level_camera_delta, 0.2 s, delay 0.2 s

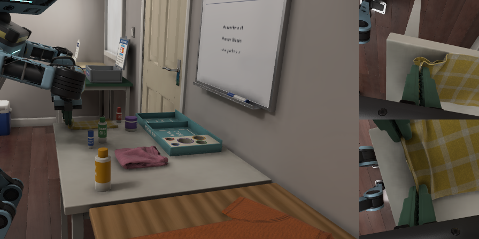R -467 433 1417, -7 97 23, 93 -2 37, 3. L -505 432 1499, 15 95 -28, 93 -4 37, 4. Base. Camera 1248, 2 26 96, 100 -7 0

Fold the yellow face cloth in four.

R513478505499500502497 L512479505499500502502 B500500500
